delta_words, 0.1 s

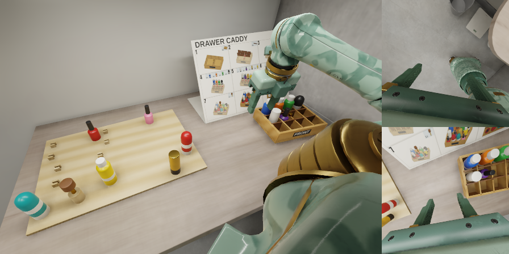R 211 315 440, -3 98 18, 97 -2 26, 56. L -399 290 -172, -1 100 0, 75 1 66, 110. Base. Head -52 42. Camera 1287, 0 67 74, 100 0 0

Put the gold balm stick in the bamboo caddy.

R left 49 down 2 near 26 tipnear 2 ccw 1 L down 1 B500500500
